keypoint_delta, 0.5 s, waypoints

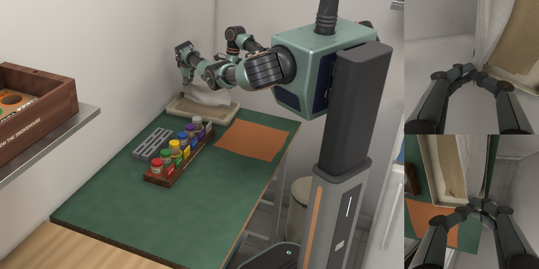R 136 987 1961, -9 98 -15, 29 17 94, 0, tips 0 -4 142, 12 6 145, -12 4 144. L -45 987 2011, 5 84 55, -28 54 -80, 0, tips 0 5 142, 12 -4 145, -12 -6 145. Base. Camera 1106, 1 54 84, 100 -2 0

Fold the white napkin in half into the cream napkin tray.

R495505490495495482496498481t500516491i500486493m500491495 L494504487501500499502500499t500484491i500513494m500514494 B500500500
